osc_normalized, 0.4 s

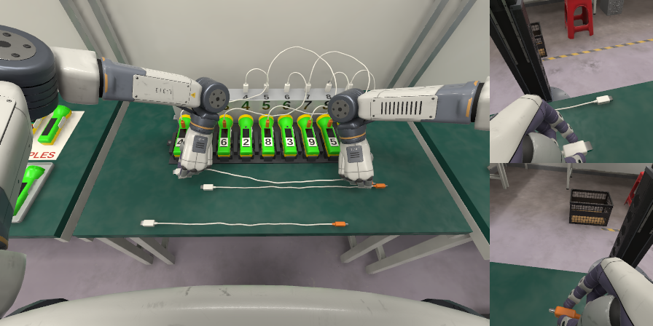R 428 -334 84, -1 -51 -86, -97 20 -11, 1, tips 15 35 124, 16 57 125, 6 44 64, -10 41 58, -22 41 52. L 454 176 99, 7 49 -87, 98 13 15, 4, tips 15 -34 124, 15 -61 125, 6 -44 64, -10 -41 58, -21 -41 52. Base. Head 0 55. Camera 122 0 608, 57 0 -82, 0 -100 0

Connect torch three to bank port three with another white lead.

[0.104, 0.072, 0.310, 0.206, -0.220, -0.209, 1.00, 0.000, 0.000, 0.000, 0.000, 0.000, 0.000, 0.000, 0.007, -0.007, 0.000, 0.000, 0.000, 0.000, 0.000, 0.000, 0.187, -0.098, 0.356, -0.257, -0.239, 0.255, 1.00, 0.000, 0.000, 0.000, 0.000, 0.000, 0.000, 0.001, -0.007, -0.007, 0.000, 0.000, 0.000, 0.000, 0.000, 0.000, 0.000, 0.000, 0.000, 0.000, 0.000]
